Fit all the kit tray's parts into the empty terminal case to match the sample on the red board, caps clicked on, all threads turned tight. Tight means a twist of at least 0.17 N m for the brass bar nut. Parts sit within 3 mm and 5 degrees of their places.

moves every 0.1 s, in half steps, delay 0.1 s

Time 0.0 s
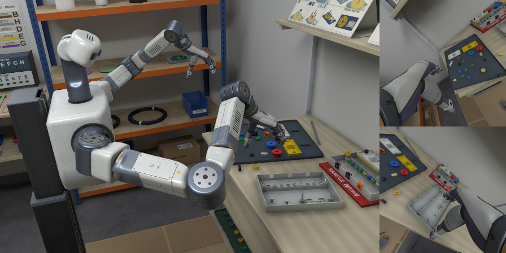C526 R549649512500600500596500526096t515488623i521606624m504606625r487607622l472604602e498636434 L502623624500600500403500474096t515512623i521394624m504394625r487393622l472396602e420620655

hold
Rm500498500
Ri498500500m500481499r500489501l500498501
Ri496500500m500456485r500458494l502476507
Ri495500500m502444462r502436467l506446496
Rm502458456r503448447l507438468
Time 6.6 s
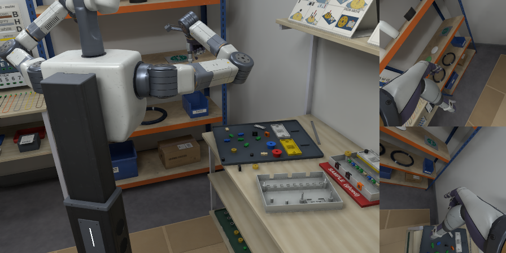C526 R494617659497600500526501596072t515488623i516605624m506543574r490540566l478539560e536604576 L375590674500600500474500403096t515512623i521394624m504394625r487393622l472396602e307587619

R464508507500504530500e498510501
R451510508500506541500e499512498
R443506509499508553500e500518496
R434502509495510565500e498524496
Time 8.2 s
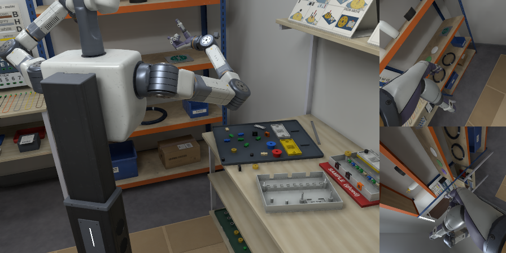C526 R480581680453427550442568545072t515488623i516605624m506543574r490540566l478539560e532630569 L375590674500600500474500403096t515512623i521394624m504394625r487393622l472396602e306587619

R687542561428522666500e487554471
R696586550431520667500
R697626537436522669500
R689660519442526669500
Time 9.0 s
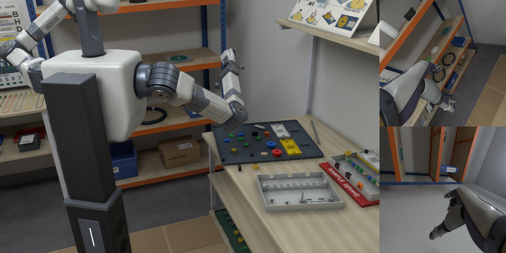C526 R550632689560533573455438565072t515488623i516605624m506543574r490540566l478539560e529645558 L375590674500600500474500403096t515512623i521394624m504394625r487393622l472396602e307587619

R586652432461548602500e506508478
R569628427461548582500e510500483
R555604426464544568500e512494486
R544584426467540556500e512492488
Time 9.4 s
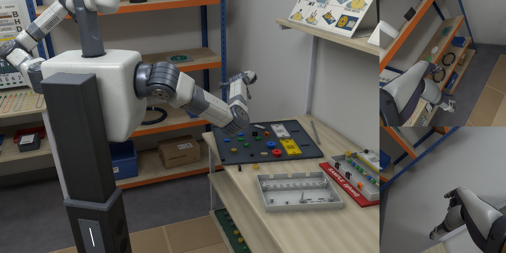C526 R565663674538583542520449583072t515488623i516605624m506543574r490540566l478539560e529648554 L375590674500600500474500403096t515512623i521394624m504394625r487393622l472396602e307587619

R536566428470536546500e513490490
R529554431469532539500e514488492
R523540438472528532500e513488494
R516532445477524527500e511490495
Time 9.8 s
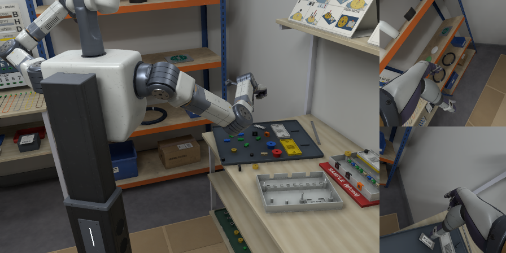C526 R571677659516597517552477582072t515488623i516605624m506543574r490540566l478539560e532646551 L375590674500600500474500403096t515512623i521394624m504394625r487393622l472396602e307587619

R512524451479520522500e509490496
R509518459484516518500e507492497
R506512469486512513500e506494498
R504508479491508508500e504496498
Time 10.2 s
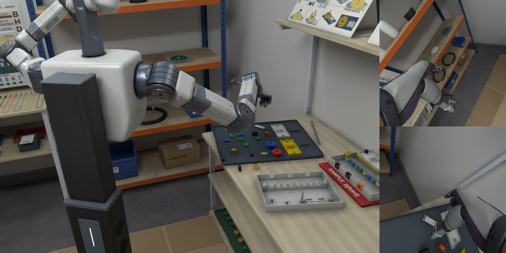C526 R573681650503600504564495576072t515488623i516605624m506543574r490540566l478539560e534644550 L375590674500600500474500403096t515512623i521394624m504394625r487393622l472396602e307587619

R502504488493506505500e503496501
hold
hold
hold
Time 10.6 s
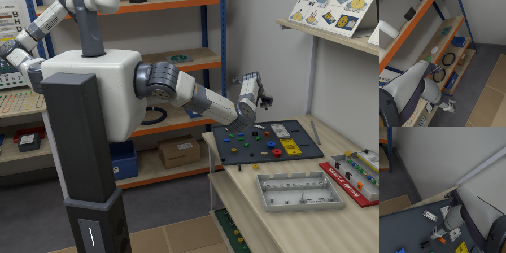C526 R573682647500600500567500574072t515488623i516605624m506543574r490540566l478539560e534644550 L375590674500600500474500403096t515512623i521394624m504394625r487393622l472396602e307587619

R502518499t500508502i500493502
R504536498t500512501i500489501
R501556497t500511501i500488501
R502558499502498499500t500511500i500488500
R500554500t500511500i500488500
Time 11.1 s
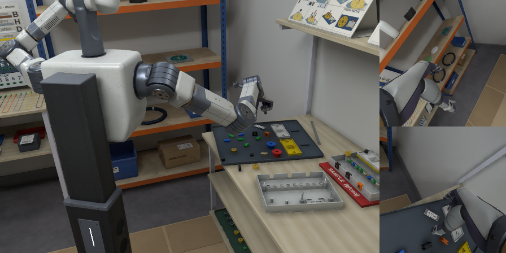C526 R574688647500600500567500574055t515499625i516594625m506543574r490540566l478539560e533645550 L375590674500600500474500403096t515512623i521394624m504394625r487393622l472396602e307587619

R500540500t500512500i500488500
R500522500t500511500i500488500
R498508501t500510500i500488500
Rt500510500i500490500
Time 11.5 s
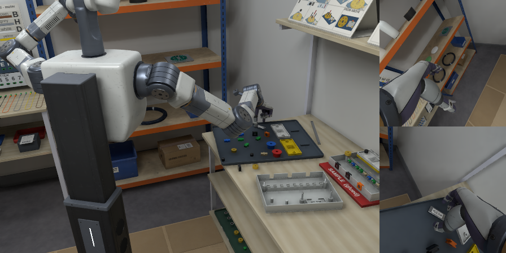C526 R573697647500600500566500575035t515511625i516580625m506543574r490540566l478539560e531647550 L375590674500600500474500403096t515512623i521394624m504394625r487393622l472396602e307587619

Rt500509500i500495500
Rt500501499i500496499
Rt501515496i502482495m500500498r500501498l501500498
Rt500504499i500495499m501500500r500500499l501500500
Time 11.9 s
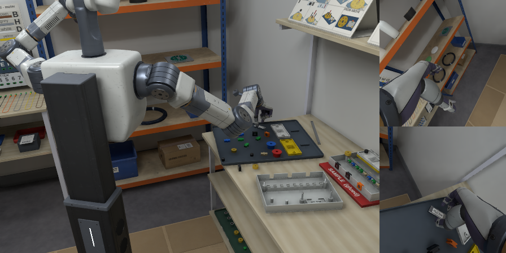C526 R573697647500600500566500575021t515521624i516571625m506543574r490540566l478539560e531648550 L375590674500600500474500403096t515512623i521394624m504394625r487393622l472396602e307587619

R502504499500502500500t501516497i501487497m500500498r500500498l500500498
R501510497t500499501i499504502m500500501r500500501l500500501
R501514497498502501500t499495502i498508502
R502512499t499491502m500500502
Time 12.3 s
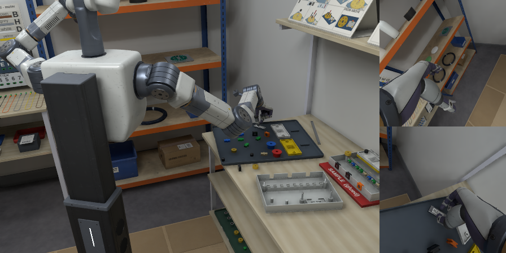C526 R573698647500600500567500574005t516532623i516560624m506543573r490540565l479539559e531648550 L375590674500600500474500403096t515512623i521394624m504394625r487393622l472396602e307587619

R501512502i499507501
R500512500
R500512500
R500510500
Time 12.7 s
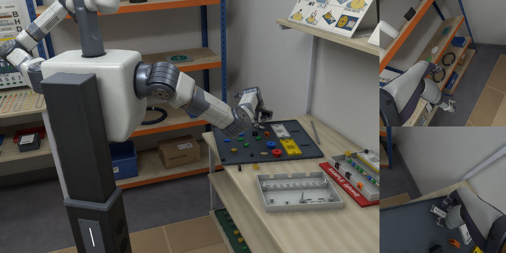C526 R574700647500600500567500574017t515524624i515569625m506543574r490540566l479539559e530648551 L375590674500600500474500403096t515512623i521394624m504394625r487393622l472396602e307587619

R500510500
R500508500
R500500500
hold
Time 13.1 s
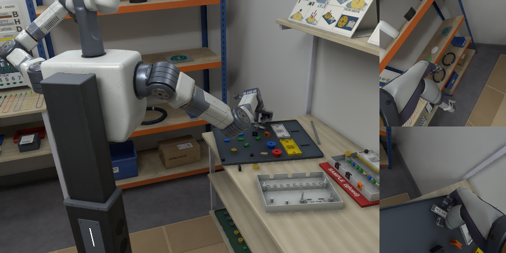C526 R574701647500600500567500574017t515524624i515569625m506543574r490540566l479539559e530649551 L375590674500600500474500403096t515512623i521394624m504394625r487393622l472396602e307587619

R500500500
hold
hold
hold
R500502500
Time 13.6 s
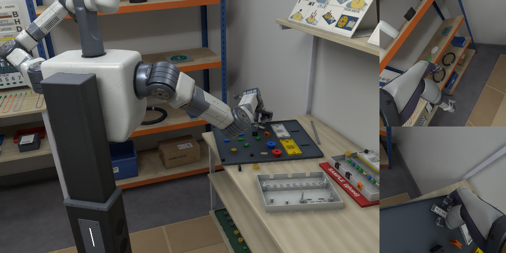C526 R574701647500600500567500574017t515524624i515570625m506543574r490540566l479539559e530649551 L375590674500600500474500403096t515512623i521394624m504394625r487393622l472396602e307587619

R499504498
hold
hold
R500504500500500500500
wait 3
Rt500505500i500496500
hold
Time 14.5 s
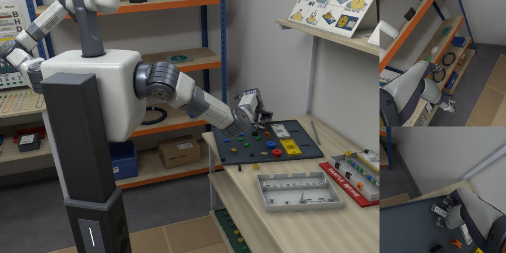C526 R574701647500600500567500574017t515524624i515570625m506543574r490540566l479539559e530649550 L375590674500600500474500403096t515512623i521394624m504394625r487393622l472396602e307587619

Ri500495500
Rt500504500i500495500
Ri500494500
Rt500503500i500494500
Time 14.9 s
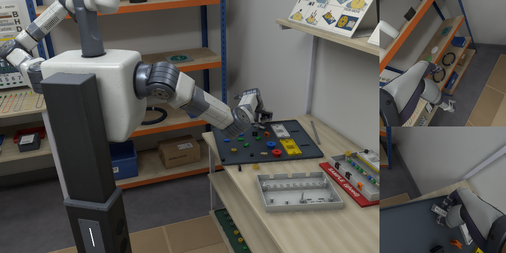C526 R574701647500600500567500574011t515529624i515567626m506543574r490540566l479539559e530649550 L375590674500600500474500403096t515512623i521394624m504394625r487393622l472396602e307587619

Rt500501500i500497499
Rt501507498i502491497m500500498r500500499l500500499
Rt501513496i502486495m500500497r500500497l501500497
Rt502516495i503484495
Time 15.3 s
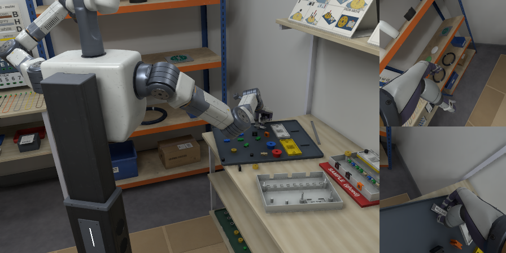C526 R574701647500600500567500574007t515531624i515563625m506543574r490540566l479539559e530649550 L375590674500600500474500403096t515512623i521394624m504394625r487393622l472396602e307587619

R500492500m500500497r500500497
R500470500m500500497r500500497l501500497
R501438497500506500500m500500497
R503410488500516500500m500500497r500500497
